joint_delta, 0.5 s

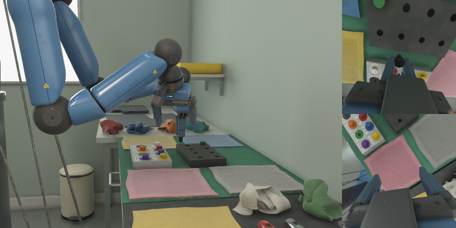R joints -4 0 125 26 -109 -49, 444 -99 1004, 20 42 -88, 90 -43 0, 94. L joints 2 15 90 0 -105 -2, 530 232 898, 1 0 -100, 0 -100 0, 23. Torso joints 748. Base. Camera 246 -1070 1181, 18 97 -15, 98 -18 1

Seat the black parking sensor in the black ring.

L567377657499462433477 B500500500
